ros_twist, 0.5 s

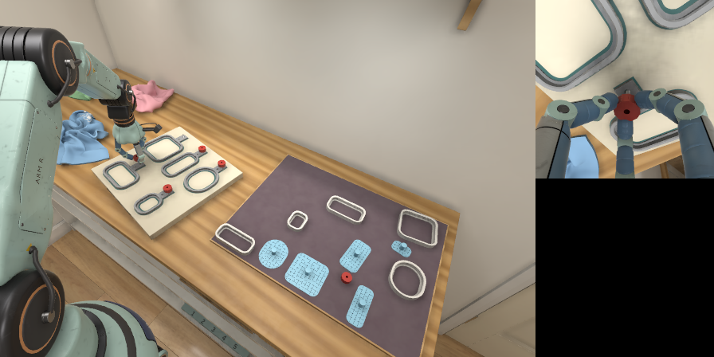R 460 413 890, 0 8 -100, -97 -25 -2, 21, tips 0 -16 146, 18 10 146, -16 10 145. Base. Camera 78 -337 1551, 60 34 -72, 53 -85 4

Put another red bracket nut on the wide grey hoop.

twist: {linear: {x: 0.000, y: 0.003, z: -0.011}, angular: {x: -0.02, y: 0.00, z: 0.01}}
gripper: {position: 0.006}
thumb: {thumb_x: 0.000, thumb_y: 0.000, thumb_z: 0.000}
index: {index_x: 0.000, index_y: 0.000, index_z: 0.000}
middle: {middle_x: 0.000, middle_y: 0.000, middle_z: 0.000}
cmd_vel: {linear: {x: 0.000, y: 0.000}, angular: {z: 0.000}}
